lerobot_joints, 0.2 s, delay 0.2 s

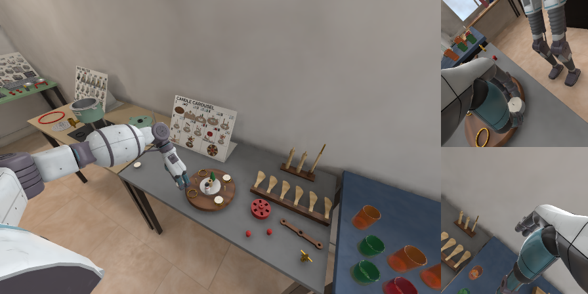R joints 1 113 15 120 91 -56 42, 560 -410 1331, 0 0 -100, 100 0 0, 119, tips 21 -14 152, 30 130 154, 6 130 155. L joints 52 60 -63 85 110 -79 -104, 544 371 860, 2 -5 -100, 45 89 -3, 29, tips 22 -35 152, 34 -84 154, 8 -83 154. Torso joints 568. Base. Head 18 42. Camera 107 26 1555, 71 23 -67, 31 -95 0
{"right_j1.pos": 1.0, "right_j2.pos": 113.4, "right_j3.pos": 15.0, "right_j4.pos": 120.1, "right_j5.pos": 90.8, "right_j6.pos": -55.7, "right_j7.pos": 41.6, "right_grip.pos": 100, "right_thumb_x.pos": 21.3, "right_thumb_y.pos": -13.5, "right_thumb_z.pos": 151.9, "right_index_x.pos": 29.9, "right_index_y.pos": 129.6, "right_index_z.pos": 153.6, "right_middle_x.pos": 5.7, "right_middle_y.pos": 130.3, "right_middle_z.pos": 154.5, "left_j1.pos": 52.1, "left_j2.pos": 59.8, "left_j3.pos": -63.2, "left_j4.pos": 85.2, "left_j5.pos": 109.6, "left_j6.pos": -79.1, "left_j7.pos": -103.5, "left_grip.pos": 24, "left_thumb_x.pos": 21.7, "left_thumb_y.pos": -34.5, "left_thumb_z.pos": 152.3, "left_index_x.pos": 33.5, "left_index_y.pos": -84.1, "left_index_z.pos": 154.4, "left_middle_x.pos": 8.4, "left_middle_y.pos": -83.3, "left_middle_z.pos": 153.6, "t1.pos": 567.9, "forward.pos": 0.0, "left.pos": 0.0, "turn_left.pos": 0.0, "pan.pos": 18.0, "tilt.pos": 42.0}

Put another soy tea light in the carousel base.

{"right_j1.pos": 1.1, "right_j2.pos": 113.4, "right_j3.pos": 15.0, "right_j4.pos": 120.2, "right_j5.pos": 90.7, "right_j6.pos": -55.7, "right_j7.pos": 41.7, "right_grip.pos": 100, "right_thumb_x.pos": 21.3, "right_thumb_y.pos": -13.4, "right_thumb_z.pos": 152.0, "right_index_x.pos": 30.0, "right_index_y.pos": 129.5, "right_index_z.pos": 153.6, "right_middle_x.pos": 5.7, "right_middle_y.pos": 130.2, "right_middle_z.pos": 154.5, "left_j1.pos": 51.5, "left_j2.pos": 56.3, "left_j3.pos": -63.7, "left_j4.pos": 87.8, "left_j5.pos": 107.4, "left_j6.pos": -78.0, "left_j7.pos": -100.6, "left_grip.pos": 12, "left_thumb_x.pos": 24.6, "left_thumb_y.pos": -62.4, "left_thumb_z.pos": 142.6, "left_index_x.pos": 31.4, "left_index_y.pos": -67.8, "left_index_z.pos": 150.0, "left_middle_x.pos": 7.9, "left_middle_y.pos": -70.0, "left_middle_z.pos": 148.6, "t1.pos": 567.9, "forward.pos": 0.0, "left.pos": 0.0, "turn_left.pos": 0.0, "pan.pos": 18.0, "tilt.pos": 42.0}
